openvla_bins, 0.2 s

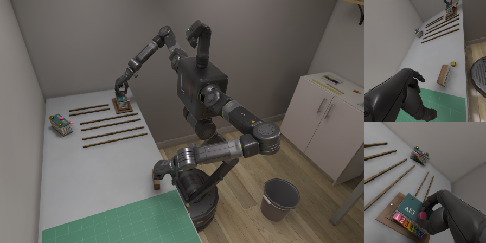R -427 -205 1687, -6 79 61, -92 19 -34, 16, tips 14 29 125, 23 59 125, 6 60 125, -10 43 56, -22 42 51. L -80 253 1054, -6 80 60, 89 32 -33, 52, tips 15 -1 124, 15 -93 125, 6 -44 74, -9 -40 66, -21 -39 60. Base. Camera 1811, 6 -79 -61

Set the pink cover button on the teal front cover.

127 128 128 128 128 128 3 128 128 128 128 128 128 128 128 128 128 128 128 128 128 128 128 128 128 128 128 128 139 128 128 128 128 128 128 128 128 128 128 128 128 128 128 128 128 128 128
